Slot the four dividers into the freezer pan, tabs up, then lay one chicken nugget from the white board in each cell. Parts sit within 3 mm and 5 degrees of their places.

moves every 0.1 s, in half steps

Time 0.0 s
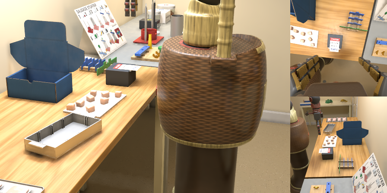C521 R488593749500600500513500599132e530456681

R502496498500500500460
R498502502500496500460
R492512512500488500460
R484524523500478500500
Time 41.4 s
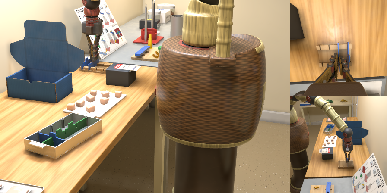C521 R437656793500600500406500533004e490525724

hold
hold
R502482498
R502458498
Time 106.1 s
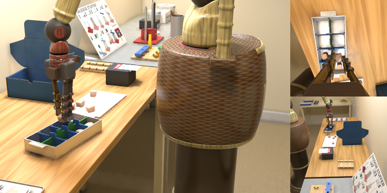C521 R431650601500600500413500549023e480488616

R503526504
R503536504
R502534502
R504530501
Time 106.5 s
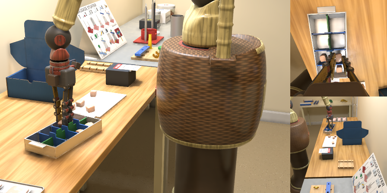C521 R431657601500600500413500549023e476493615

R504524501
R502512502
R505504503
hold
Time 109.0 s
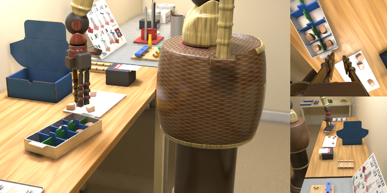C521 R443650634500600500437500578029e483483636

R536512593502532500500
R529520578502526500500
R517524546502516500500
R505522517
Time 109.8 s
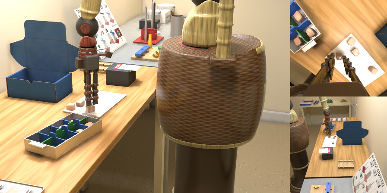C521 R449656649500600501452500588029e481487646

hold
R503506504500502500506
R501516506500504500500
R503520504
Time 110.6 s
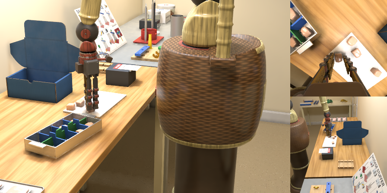C521 R449661649500600501454500589035e478491647

hold
hold
hold
R502496502498500500488
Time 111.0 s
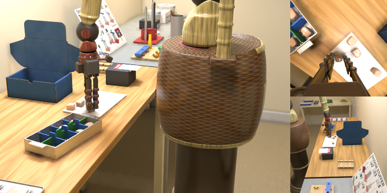C521 R449661649500600501454500589035e478491647

R502496502
hold
hold
hold
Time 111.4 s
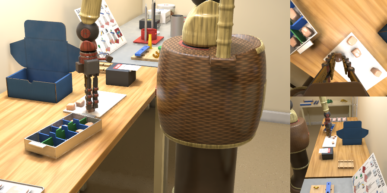C521 R449661649500600500454500589023e478491647

hold
R502482502
R502456502
R500434490500496502500
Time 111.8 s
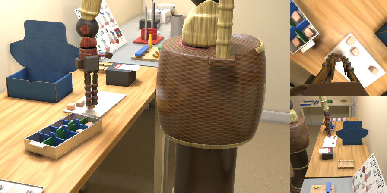C521 R449656649500600500454500589023e480488647

R498424468500488500500
R493434440500480500500
R486456415500476498500
R485480397500476498500
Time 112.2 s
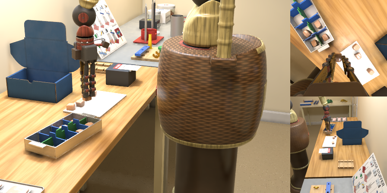C521 R447645636500600501442500581023e487478639

R482494391500476500500
R484498391500476500500
R486498393498476498500
R486496393498476500500
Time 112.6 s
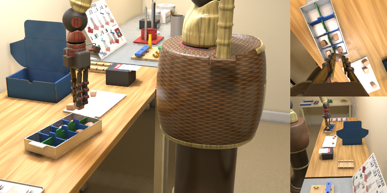C521 R443644613500600501429499570023e487480625

R486498393498476500500
R486500391498476500500
R484500391496476501500
R485504399498476500500
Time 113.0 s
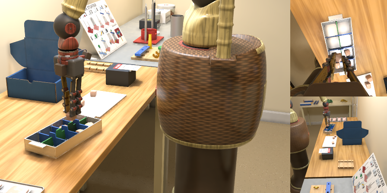C521 R439645591500600501418499557023e486483612

R485510409498478500500
R492516434498484498500
R498522468
R501518496
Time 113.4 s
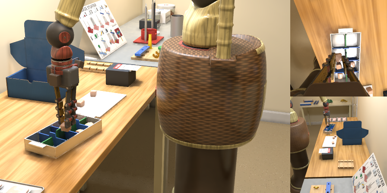C521 R437649579501600501413500550023e485488604

hold
R501500504498500502500
hold
hold
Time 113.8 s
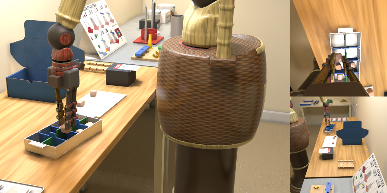C521 R437650580500600501413500550023e484489604

hold
hold
hold
hold
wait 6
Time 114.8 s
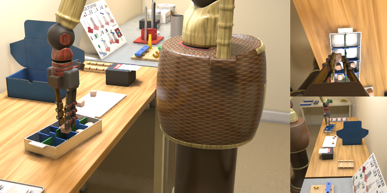C521 R437650579500600501413500550023e484489604

R504512501
R505526503
R505536503
R502532502
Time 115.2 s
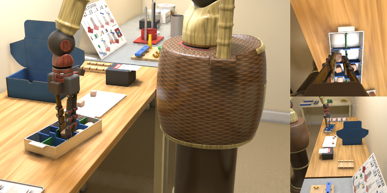C521 R437656580500600501413500550023e482493602

R505530503
R502524502
R502514502
hold
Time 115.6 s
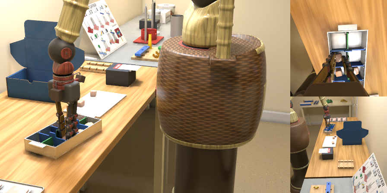C521 R437661580500600501413500550023e480497601

hold
hold
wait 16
R503496504500498500500
hold
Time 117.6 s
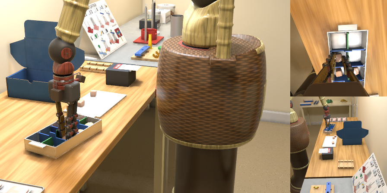C521 R437661580500600501413500549023e480497601

hold
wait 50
R502498502500500500506
hold
hold
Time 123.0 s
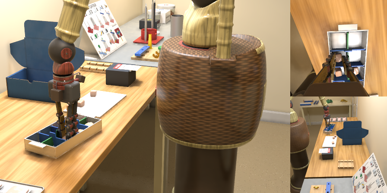C521 R437661580500600501413500549023e479497601

hold
R504496501
hold
R504490499
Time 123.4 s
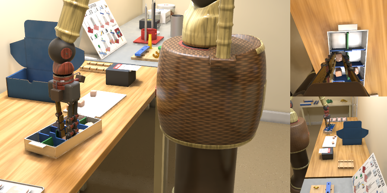C521 R438661580500600501413500549028e480497601

R502464502
R504440509
R506440542498496500500
R509460580500492500500
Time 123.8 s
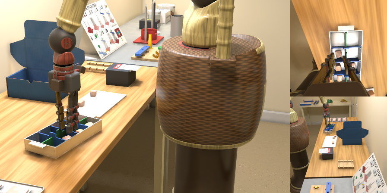C521 R438652582500600500412500548029e483490605

R509480606500488500500
R509490612500488500500
R511498614500488498500
R511498614502488500500
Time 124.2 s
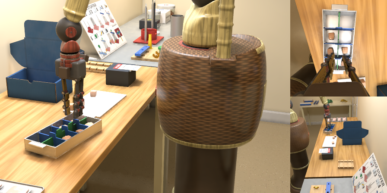C521 R440650605500600499409500540029e483485618

R511498616502488500500
R511498616502488500500
R513500616502488500500
R511498616502488502500
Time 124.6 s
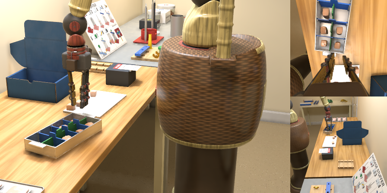C521 R442650628500600499405501532029e482484633

R511498616502488502500
R511498616502488500500
R511498616502488500500
R509498616502488500500
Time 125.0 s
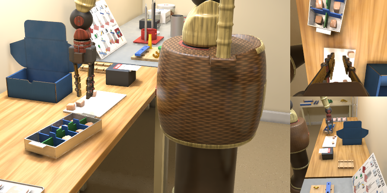C521 R444650651500600499403500524029e483483648

R511498616502488500500
R511500616502488500500
R511500616502488500500
R509502614502488502500
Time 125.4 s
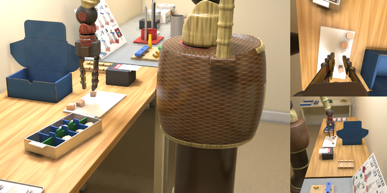C521 R446650675500600499401501516029e485484663

R509510602502490502500
R507520582502492500500
R505526548504494499500
R501524516
